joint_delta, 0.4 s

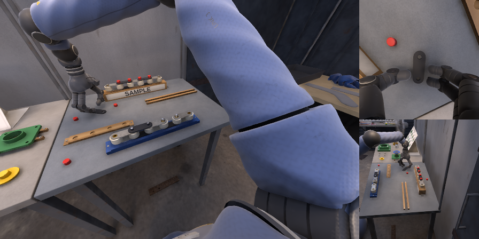R joints 125 2 -118 83 -68 38 26, 799 136 27, 0 0 -100, -81 58 1, 34, tips 0 -29 158, 15 28 160, -15 27 160. Torso joints 408. Base. Camera 133 -38 384, 69 -33 -64, -43 -90 0

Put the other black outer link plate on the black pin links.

R485503500510507477509501t500500500i500500500m500500500 B500500500
